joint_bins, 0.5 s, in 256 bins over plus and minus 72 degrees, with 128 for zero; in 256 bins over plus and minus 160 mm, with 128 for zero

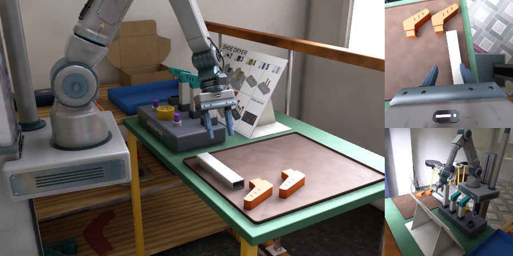R joints -2 27 6 129 -51 37 -43, 447 -48 115, 3 -43 -90, -100 -10 1, 54. Torso joints 548. Base. Camera 37 -1063 560, 28 89 -36, 95 -31 -2

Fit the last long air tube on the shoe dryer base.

107 145 109 136 83 133 177 126 128 128 128 128
